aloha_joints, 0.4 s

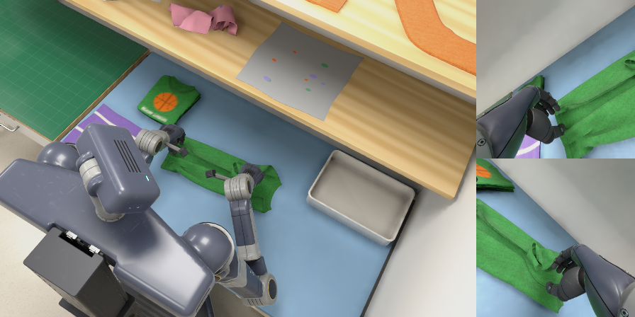R joints 56 30 -81 119 12 -84 31, 453 -132 903, 7 1 -100, 99 12 7, 27, tips 15 26 125, 21 68 126, 4 68 125, -13 68 122, -28 70 109. L joints -69 15 64 116 -18 -80 5, 463 154 884, 8 0 -100, -99 -12 -7, 27, tips 15 -26 124, 21 -67 125, 4 -68 125, -12 -68 122, -28 -70 110. Torso joints 580. Base. Camera -202 -395 2224, 47 22 -86, 50 -87 6
[-1.208, 0.253, 1.115, 2.028, -0.317, -1.404, 0.079, 0.28, 0.015, -0.026, 0.124, 0.021, -0.067, 0.125, 0.004, -0.068, 0.125, -0.012, -0.068, 0.122, -0.028, -0.070, 0.110, 0.969, 0.531, -1.418, 2.082, 0.208, -1.474, 0.548, 0.28, 0.015, 0.026, 0.125, 0.021, 0.068, 0.126, 0.004, 0.068, 0.125, -0.013, 0.068, 0.122, -0.028, 0.070, 0.109, 0.580, 0.000, 0.000, 0.000]

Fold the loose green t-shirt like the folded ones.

[-1.204, 0.256, 1.115, 2.025, -0.317, -1.403, 0.076, 0.28, 0.015, -0.026, 0.124, 0.021, -0.067, 0.125, 0.004, -0.068, 0.125, -0.013, -0.067, 0.122, -0.028, -0.070, 0.110, 0.925, 0.547, -1.387, 2.044, 0.220, -1.464, 0.559, 0.42, 0.015, 0.019, 0.125, 0.021, 0.075, 0.126, 0.004, 0.075, 0.125, -0.013, 0.075, 0.122, -0.028, 0.077, 0.109, 0.580, 0.000, 0.000, 0.000]
